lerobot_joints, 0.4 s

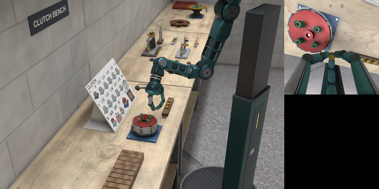R joints -57 12 102 27 -84 139, 258 369 974, 0 -1 -100, 21 -98 1, 15, tips 0 -15 152, 14 8 152, -13 8 152. Torso joints 826. Base. Camera -763 1592 1905, 59 -65 -47, -75 -67 -2
{"j1.pos": -57.3, "j2.pos": 11.8, "j3.pos": 101.6, "j4.pos": 27.1, "j5.pos": -84.0, "j6.pos": 139.5, "grip.pos": 10, "thumb_x.pos": 0.0, "thumb_y.pos": -15.3, "thumb_z.pos": 151.8, "index_x.pos": 14.0, "index_y.pos": 8.1, "index_z.pos": 152.0, "middle_x.pos": -13.2, "middle_y.pos": 7.6, "middle_z.pos": 152.2, "t1.pos": 825.6, "forward.pos": 0.0, "left.pos": 0.0, "turn_left.pos": 0.0}

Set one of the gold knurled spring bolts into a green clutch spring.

{"j1.pos": -63.1, "j2.pos": 18.5, "j3.pos": 95.0, "j4.pos": 23.9, "j5.pos": -80.9, "j6.pos": 144.7, "grip.pos": 0, "thumb_x.pos": 0.0, "thumb_y.pos": -5.3, "thumb_z.pos": 146.9, "index_x.pos": 0.9, "index_y.pos": 0.6, "index_z.pos": 144.9, "middle_x.pos": 0.7, "middle_y.pos": -0.7, "middle_z.pos": 144.2, "t1.pos": 825.6, "forward.pos": 0.0, "left.pos": 0.0, "turn_left.pos": 0.0}
